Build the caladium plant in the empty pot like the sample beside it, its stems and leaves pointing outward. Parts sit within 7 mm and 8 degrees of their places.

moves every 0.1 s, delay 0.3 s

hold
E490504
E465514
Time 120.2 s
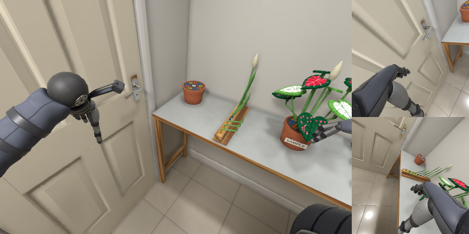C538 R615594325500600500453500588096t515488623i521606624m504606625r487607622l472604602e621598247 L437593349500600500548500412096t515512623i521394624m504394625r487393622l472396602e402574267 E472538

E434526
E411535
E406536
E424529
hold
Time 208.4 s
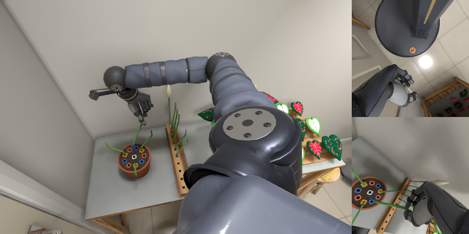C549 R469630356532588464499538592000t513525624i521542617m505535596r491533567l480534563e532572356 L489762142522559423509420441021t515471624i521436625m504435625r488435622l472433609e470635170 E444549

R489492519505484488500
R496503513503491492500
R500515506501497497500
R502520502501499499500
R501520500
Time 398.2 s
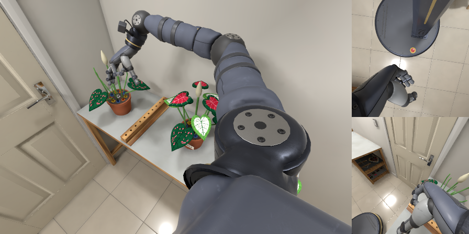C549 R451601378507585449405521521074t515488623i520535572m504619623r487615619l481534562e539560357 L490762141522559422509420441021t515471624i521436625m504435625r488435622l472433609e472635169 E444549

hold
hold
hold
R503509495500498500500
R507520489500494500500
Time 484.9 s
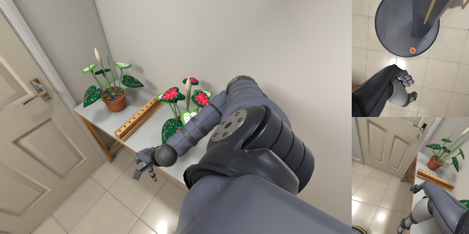C549 R473672321494599488431505572096t515491624i524602625m506603625r490540566l479539560e553586348 L489762142522559423509420441021t515471624i521436625m504435625r488435622l472433609e471635171 E444549

R554514490505495496500
R555511490506495495500
R556509491506495495500
R556507491506494495500e511490497
R556505491507494495500e509492498
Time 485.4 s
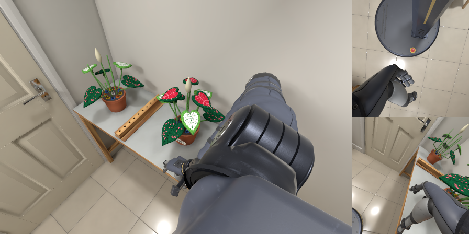C549 R503681317502600496426504567096t515491624i524602625m506603625r490540566l478539560e565581345 L489762142522559423509420441021t515471624i521436625m504435625r488435622l472433609e471635171 E444549

R555502492507494494500
R557500493507494494500
R557498493507494495500
R557496494507494495500
R556494496507494495500
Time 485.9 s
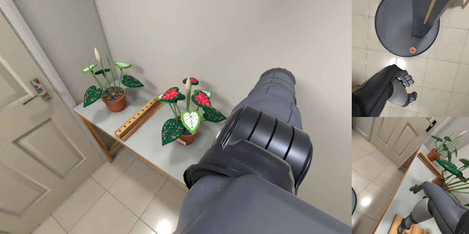C549 R531684313511599508420504560096t515491624i524602625m506603625r490540566l479539560e572576343 L489762142522559423509420441021t515471624i521436625m504435625r488435622l472433609e470635170 E444549

R556493497507494495500
R556491498507494496500
R556489500506495496500
R556488502505496496500
R556488504504497497500
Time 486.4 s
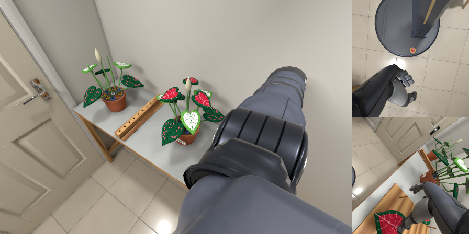C549 R566680311518595524413504550096t515491624i524602625m506603625r490540566l479539560e577573340 L489762142522559423509420441021t515471624i521436625m504435625r488435622l472433609e470635170 E444549

R556487506503498498500
R555486509
R552488511500500499500
R547492512e503507495
R533504509
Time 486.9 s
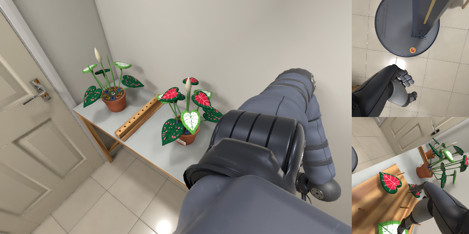C549 R593674313520592532411504545096t515491624i524602625m506603625r490540566l479539560e581573337 L489762142522559423509420441021t515471624i521436625m504435625r488435622l472433609e470635170 E444549

R517515506500500499500
R506519502
R501517500
R499510500
hold
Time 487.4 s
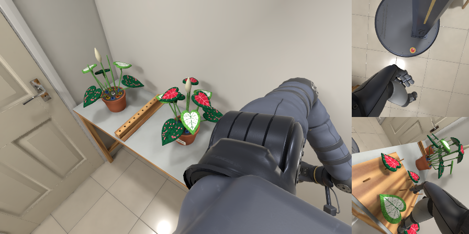C549 R615675318521592532410505544096t515491624i524602625m506603625r490540566l479539560e583578334 L489762142522559423509420441021t515471624i521436625m504435625r488435622l472433609e470635170 E444549

hold
R500500500
R500501500
R502506500
R503511501
R504514502
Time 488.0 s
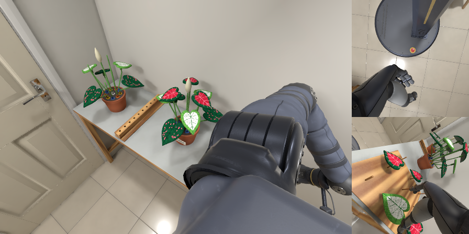C549 R615679318521592532411505544096t515491624i524602625m506603625r490540566l479539560e583581332 L489762142522559423509420441021t515471624i521436625m504435625r488435622l472433609e470635170 E444549

R504515502
R504514502
R503513502
R502511502
R501509501
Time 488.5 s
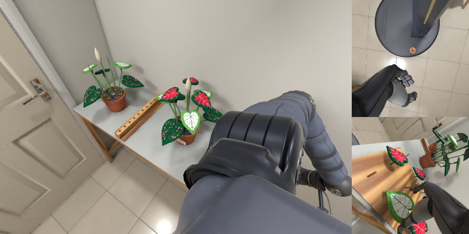C549 R616685319521592532410505544096t515491624i524602625m506603625r490540566l479539560e584585329 L489762142522559423509420441021t515471624i521436625m504435625r488435622l472433609e470635170 E444549

R501508501
R501506501
R500503501
hold
hold
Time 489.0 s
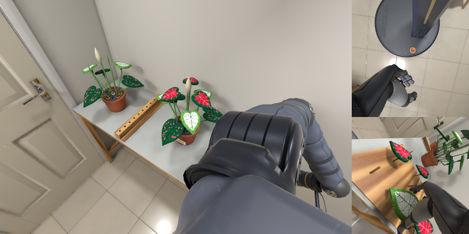C549 R617690320521592532411505544096t515491624i524602625m506603625r490540566l479539560e584589326 L489762142522559423509420441021t515471624i521436625m504435625r488435622l472433609e470635170 E444549

hold
Rt500506501i500497500m500495500
hold
Ri500497500m500495500
Rt500502500i500496500m500495500
Ri500496500m500495500
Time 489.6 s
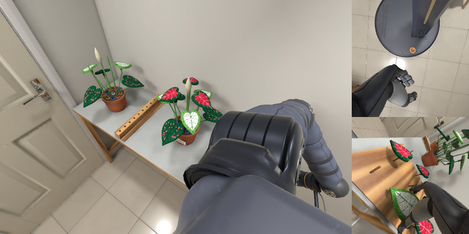C549 R617691320522592532411505544092t515493624i524600626m506600625r490540566l479539560e584590326 L489762142522559423509420441021t515471624i521436625m504435625r488435622l472433609e470635170 E444549

Rt500495499i500496500m500495500
Ri500497500m500501500
Ri500496500
Rt500501500i500501500m501500500
Rt500506501i500499500m500496500l500500499
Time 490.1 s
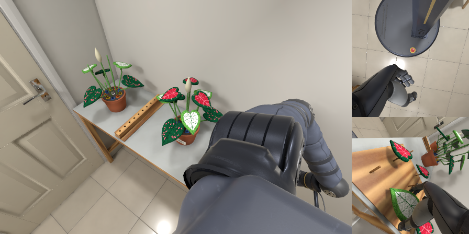C549 R617691320521592532411505544085t515494625i524595626m506595625r490540566l479539560e584590326 L489762142522559423509420441021t515471624i521436625m504435625r488435622l472433609e470635170 E444549

Rt500509502i500498500m500495500r500500497l501500497
hold
Rt500505501i500497500m500495500r500500497l501501497
Rr500500497l501501497
hold
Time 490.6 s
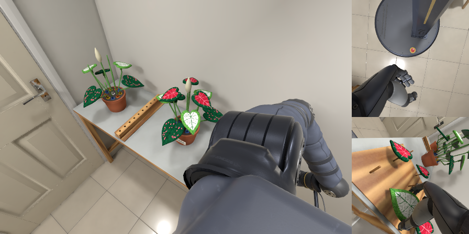C549 R617691320521592532411505544081t515498625i524594625m506594625r490540564l479539558e584590326 L489762142522559423509420441021t515471624i521436625m504435625r488435622l472433609e470635170 E444549

Rr500500497l500500498
Rr500501497l500501498
hold
hold
hold
Rr500501499l500501499
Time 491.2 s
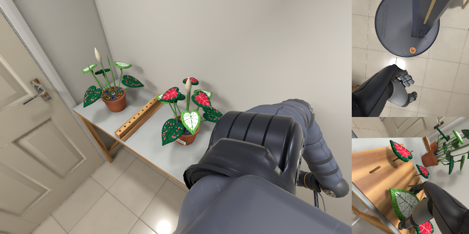C549 R617691320521592532411505544081t515498626i524593625m506594625r490540560l479540554e584590326 L489762142522559423509420441021t515471624i521436625m504435625r488435622l472433609e470635170 E444549

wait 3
R501495500
R501489500
R501485500
R500484499
R500479499
R498474499i499497501
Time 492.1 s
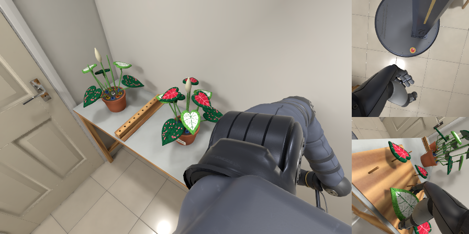C549 R617688320521592532411505544081t515498626i524594625m506594625r490542558l478542552e584588327 L489762142522559423509420441021t515471624i521436625m504435625r488435622l472433609e470635170 E444549

R492471497501500501500
R482472493
R467482488502500501500
R452494485502499502500
R446501486502498502500
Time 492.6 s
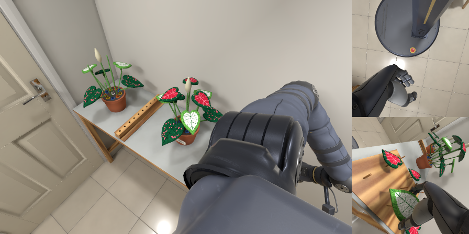C549 R615675319521592533411505545080t515497625i523593626m506593625r490542558l478542552e584579332 L489762142522559423509420441021t515471624i521436625m504435625r488435622l472433609e470635170 E444549

R445502489503497502500
R444503492502497503500
R444502495502497503500
R444501497502497502500e492501506
R444500499502496502500
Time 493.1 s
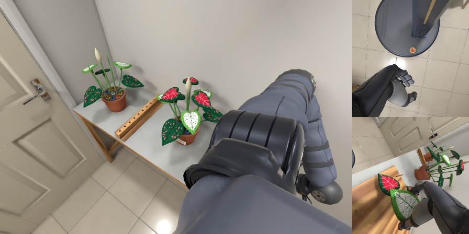C549 R588672312518591537409500542080t515497625i523593626m506593625r490542558l478542552e581573337 L489762142522559423509420441021t515471624i521436625m504435625r488435622l472433609e470635170 E444549

R443499502501496502500
R444499504501497502500
R444498505501497502500
R444497507501496502500
R445496509501496502500
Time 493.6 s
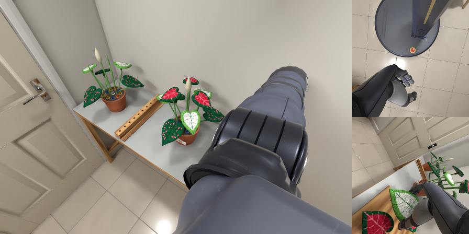C549 R557673312512590541407496536080t515497625i523593626m506593625r490542558l478542552e577573340 L489762142522559423509420441021t515471624i521436625m504435625r488435622l472433609e470635170 E444549

R445496510501497502500
R445496511500497501500
R445495513500496501500t499505501i501498500
R446493514500496501500
R446493515500497500500e484508507
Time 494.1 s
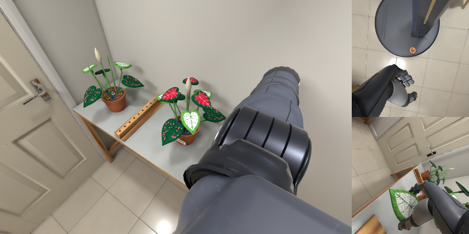C549 R527671316508590544405493530080t515497625i523593626m506593625r490542558l478542552e574575342 L489762142522559423509420441021t515471624i521436625m504435625r488435622l472433609e470635170 E444549

R446492516500497500500
R446491517500497500500
R447491517499497500500
R448490518499497500500
R448488519499497499500
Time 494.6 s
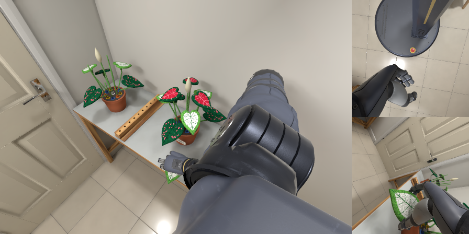C549 R497667325505590544403493524081t514497625i524592626m506593625r490542558l478542552e566579345 L489762142522559423509420441021t515471624i521436625m504435625r488435622l472433609e470635171 E444549

R448486519499497499500e473506508
R449485520499497499500e471504509
R449484520498498499500t501506501i499499500e470503508
R450481520498498498500
R451479520498498498500
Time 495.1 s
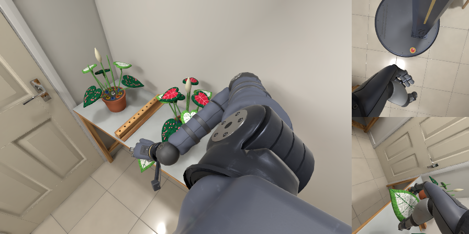C549 R468661335504590543402495519081t514497625i524592626m506593625r490542558l478542552e554584349 L489762142522559423509420441021t515471624i521436625m504435625r488435622l472433609e471635171 E444549

R453475520498498498500
R456471519499498498500
R460465516499499498500
R464460513498500498500e471485506
R474456510
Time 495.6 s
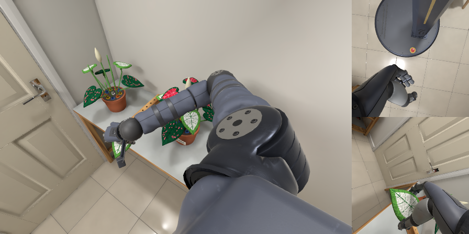C549 R441649346506592540401500515080t515498626i524593626m506593625r490542558l478542552e537584352 L489762142522559423509420441021t515471624i521436625m504435625r488435622l472433609e470635170 E444549

R484456506
R493465503500500500500
R497476501
R499488501
hold
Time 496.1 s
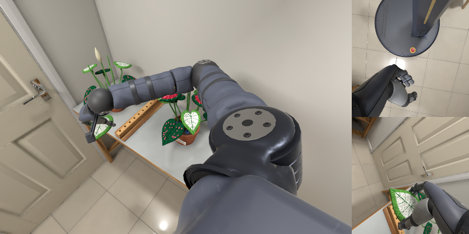C549 R427629351508592538401503515080t515498626i524593626m506593625r490542558l478542552e524577355 L490762142522559423509420441021t515471624i521436625m504435625r488435622l472433609e470635170 E444549

Rt499505500i500498500
hold
hold
hold
R501500499
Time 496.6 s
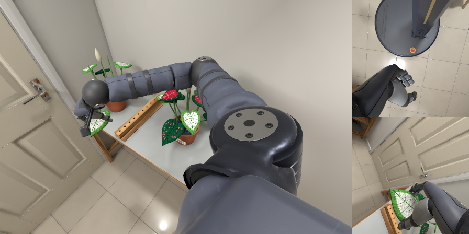C549 R426623351508592538401503515080t515498625i524593626m506593625r490542558l478542552e523575355 L490762142522559423509420441021t515471624i521436625m504435625r488435622l472433609e470635170 E444549

Rt500506501i500497500m500496500
hold
R500500500
hold
hold
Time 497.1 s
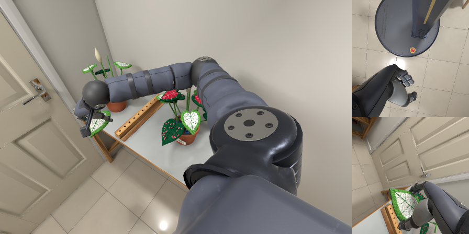C549 R427623351508592538401503515080t515498625i524592625m506593625r490542558l478542552e523575355 L489762142522559423509420441021t515471624i521436625m504435625r488435622l472433609e470635170 E444549

B504500500
B516500500
B532500499
R495503503499500499500 B545500499
B552500499
B552500499
